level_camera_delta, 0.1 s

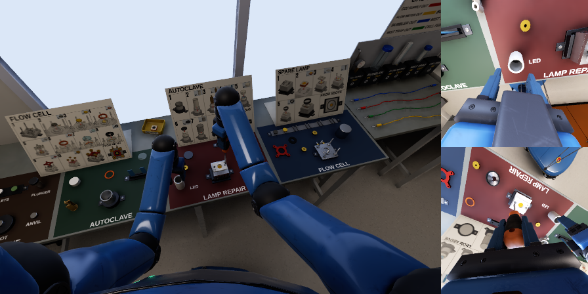R 19 665 483, 0 100 0, -62 0 -78, 32. L -187 798 405, -1 100 0, 99 1 -10, 56. Base. Camera 910, 0 82 57, 100 0 0

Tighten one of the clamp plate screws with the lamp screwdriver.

R498499498500441500469 L500500500 B500500500
